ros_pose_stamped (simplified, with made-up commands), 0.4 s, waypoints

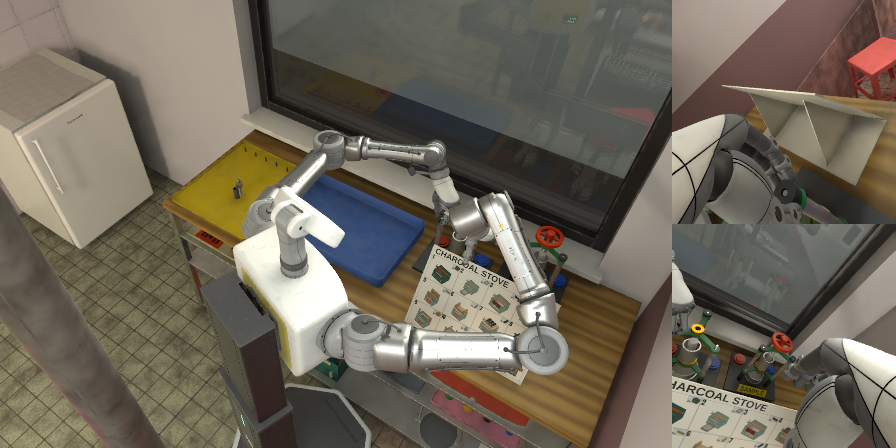R 533 -176 1255, 0 0 -100, 100 0 0, 104, tips 9 -10 133, 25 112 135, 6 113 135, -11 113 131. L 695 105 1034, 1 0 -100, 14 99 0, 20, tips 16 -34 134, 26 -70 135, 6 -70 135, -11 -46 60. Base. Camera -335 -732 2407, 39 55 -74, 81 -58 -1
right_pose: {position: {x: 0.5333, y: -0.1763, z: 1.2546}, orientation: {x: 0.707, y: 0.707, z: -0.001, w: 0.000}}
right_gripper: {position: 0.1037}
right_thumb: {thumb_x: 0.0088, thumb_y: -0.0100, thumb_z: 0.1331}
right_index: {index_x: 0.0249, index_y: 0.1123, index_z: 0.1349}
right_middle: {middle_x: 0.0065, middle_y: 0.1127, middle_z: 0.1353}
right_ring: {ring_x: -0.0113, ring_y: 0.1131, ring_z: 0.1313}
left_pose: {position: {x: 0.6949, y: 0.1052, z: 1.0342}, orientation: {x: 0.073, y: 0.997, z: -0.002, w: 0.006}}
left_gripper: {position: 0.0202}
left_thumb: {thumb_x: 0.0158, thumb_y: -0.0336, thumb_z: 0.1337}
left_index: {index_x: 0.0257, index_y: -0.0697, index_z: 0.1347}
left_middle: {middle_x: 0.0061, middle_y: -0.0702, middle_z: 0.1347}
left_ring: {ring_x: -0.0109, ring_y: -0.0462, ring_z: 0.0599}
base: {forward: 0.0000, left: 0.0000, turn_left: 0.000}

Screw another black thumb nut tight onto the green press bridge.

right_pose: {position: {x: 0.5329, y: -0.1780, z: 1.2545}, orientation: {x: 0.707, y: 0.707, z: 0.000, w: -0.001}}
right_thumb: {thumb_x: 0.0088, thumb_y: -0.0099, thumb_z: 0.1331}
right_middle: {middle_x: 0.0065, middle_y: 0.1127, middle_z: 0.1354}
right_ring: {ring_x: -0.0114, ring_y: 0.1130, ring_z: 0.1314}
left_pose: {position: {x: 0.6925, y: 0.1014, z: 1.0346}, orientation: {x: 0.421, y: 0.907, z: 0.001, w: 0.001}}
left_gripper: {position: 0.0067}
left_thumb: {thumb_x: 0.0157, thumb_y: -0.0365, thumb_z: 0.1333}
left_index: {index_x: 0.0257, index_y: -0.0694, index_z: 0.1347}
left_middle: {middle_x: 0.0061, middle_y: -0.0697, middle_z: 0.1348}
left_ring: {ring_x: -0.0109, ring_y: -0.0460, ring_z: 0.0602}
base: {forward: 0.0000, left: 0.0001, turn_left: 0.000}
